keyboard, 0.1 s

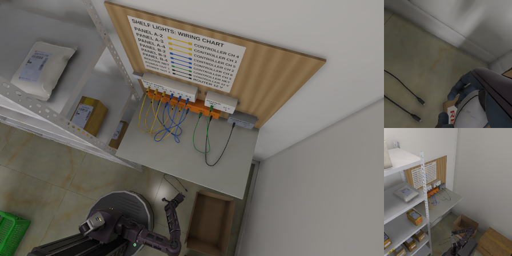R -100 1730 6, -8 100 -5, 69 9 72, 12, tips 14 22 91, 14 57 92, 6 36 63, -9 33 55, -18 34 49. Base. Camera 1977, 1 94 33, 100 -1 0

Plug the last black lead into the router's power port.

> d4 f21 w2 k1 l2 little 0 -1 1
